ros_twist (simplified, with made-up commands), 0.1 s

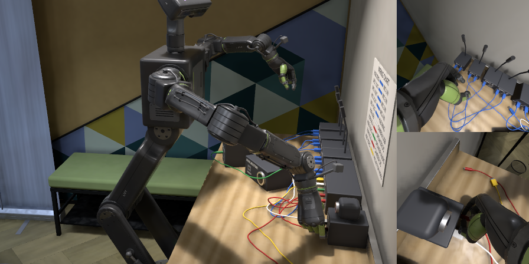R 560 -311 31, 34 34 -87, 2 -93 -36, 3, tips 14 34 105, 18 60 108, 6 45 62, -10 44 55, -22 42 51. L 419 389 292, 29 -47 -83, -60 -77 23, 13, tips 15 -27 124, 15 -67 125, 7 -43 74, -10 -40 66, -21 -39 60. Base. Camera 452 -1558 794, -21 91 -35, 98 22 0

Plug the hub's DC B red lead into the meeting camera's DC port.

right_twist: {linear: {x: -0.004, y: 0.003, z: 0.004}, angular: {x: 0.00, y: 0.00, z: 0.00}}
right_gripper: {position: 0.009}
right_thumb: {thumb_x: 0.011, thumb_y: 0.006, thumb_z: -0.001}
right_index: {index_x: 0.000, index_y: 0.000, index_z: 0.000}
right_middle: {middle_x: 0.000, middle_y: 0.000, middle_z: 0.010}
right_ring: {ring_x: 0.000, ring_y: -0.010, ring_z: 0.020}
right_little: {little_x: -0.010, little_y: 0.010, little_z: -0.010}
left_twist: {linear: {x: 0.000, y: 0.000, z: 0.000}, angular: {x: 0.00, y: 0.00, z: 0.00}}
left_gripper: {position: 0.013}
left_thumb: {thumb_x: 0.000, thumb_y: 0.000, thumb_z: 0.000}
left_index: {index_x: 0.000, index_y: 0.000, index_z: 0.000}
left_middle: {middle_x: 0.000, middle_y: 0.000, middle_z: 0.000}
left_ring: {ring_x: 0.000, ring_y: 0.000, ring_z: 0.000}
left_little: {little_x: 0.000, little_y: 0.000, little_z: 0.000}
cmd_vel: {linear: {x: 0.000, y: 0.000}, angular: {z: 0.00}}
